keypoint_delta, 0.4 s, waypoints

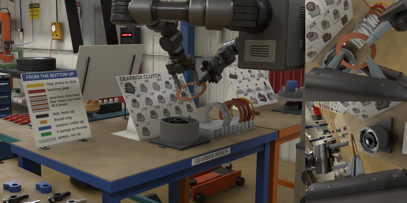R 200 206 1818, -62 50 -60, 36 86 35, 2. L 148 206 1770, 36 87 35, 91 -25 -32, 70. Camera 1268, 0 16 99, 100 0 0

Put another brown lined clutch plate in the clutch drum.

R500500500502504502499496499 L510522510
